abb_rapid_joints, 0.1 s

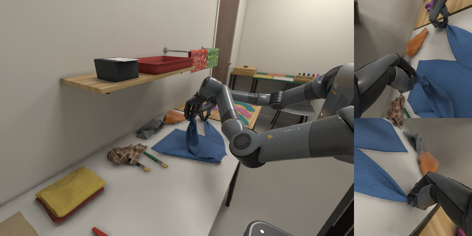R joints 36 38 -18 62 63 -60 -34, 688 -342 797, 0 -1 -100, 82 58 -1, 0, tips 16 37 124, 24 51 125, 6 51 126, -13 47 121. L joints 53 13 -45 84 23 -82 18, 648 -40 941, 9 25 -96, -82 57 7, 0, tips 18 -46 119, 25 -61 125, 6 -59 125, -13 -52 121. Torso joints 644. Base. Camera 311 672 1317, 47 -77 -43, -85 -53 2
T_ROB_R: MoveAbsJ [35.9,38.0,-18.4,62.2,63.3,-60.0,-33.9], vmax, fine, tool0;
T_ROB_R: g_MoveTo 0.0;
T_ROB_R: Set_thumb [15.7,37.3,124.1];
T_ROB_R: Set_index [23.8,51.3,124.9];
T_ROB_R: Set_middle [5.6,50.6,125.7];
T_ROB_R: Set_ring [-12.6,47.3,120.6];
T_ROB_L: MoveAbsJ [52.9,13.1,-45.1,83.7,23.1,-81.6,18.5], vmax, fine, tool0;
T_ROB_L: g_MoveTo 0.0;
T_ROB_L: Set_thumb [18.5,-45.6,119.2];
T_ROB_L: Set_index [24.7,-60.8,125.3];
T_ROB_L: Set_middle [5.6,-58.8,124.9];
T_ROB_L: Set_ring [-13.0,-51.7,121.3];
Set_torso [643.9];
Set_base [0.0,0.0,0.0];

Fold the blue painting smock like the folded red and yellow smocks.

T_ROB_R: MoveAbsJ [36.3,37.6,-18.6,60.9,63.6,-59.7,-34.7], vmax, fine, tool0;
T_ROB_R: Set_thumb [23.5,80.7,99.6];
T_ROB_R: Set_index [21.8,28.0,112.0];
T_ROB_R: Set_middle [5.6,34.5,116.6];
T_ROB_R: Set_ring [-13.1,47.1,120.5];
T_ROB_L: MoveAbsJ [55.5,11.4,-49.9,78.6,25.0,-77.8,22.4], vmax, fine, tool0;
T_ROB_L: Set_thumb [22.0,-71.7,104.0];
T_ROB_L: Set_index [22.8,-35.1,113.8];
T_ROB_L: Set_middle [5.6,-45.0,118.0];
T_ROB_L: Set_ring [-13.2,-52.5,121.3];
Set_torso [644.8];
